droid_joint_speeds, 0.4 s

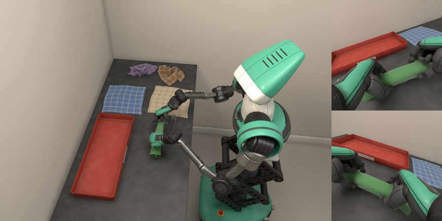R joints 30 23 -30 112 28 -76 48, 519 -46 924, 0 41 -91, 100 0 1, 17, tips 15 25 124, 15 69 126, 6 45 63, -10 43 56, -22 42 51. L joints 26 15 -22 111 23 -80 39, 521 55 923, 0 -41 -91, -100 0 0, 18, tips 14 -25 124, 14 -69 125, 6 -45 63, -10 -43 56, -22 -42 51. Torso joints 276. Base. Camera 352 1015 2229, 9 -67 -74, -99 -12 0

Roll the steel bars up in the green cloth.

[-0.19, 0.06, -0.02, 0.17, -0.08, 0.05, 0.06, 0.97, 0.000, 0.000, 0.000, 0.000, 0.000, 0.000, 0.000, 0.000, 0.000, 0.000, 0.000, 0.000, 0.000, 0.000, 0.000, -0.21, 0.06, -0.01, 0.18, -0.05, 0.05, 0.04, 0.97, 0.000, 0.000, 0.000, 0.000, 0.000, 0.000, 0.000, 0.000, 0.000, 0.000, 0.000, 0.000, 0.000, 0.000, 0.000, 0.000, 0.000, 0.000, 0.000]
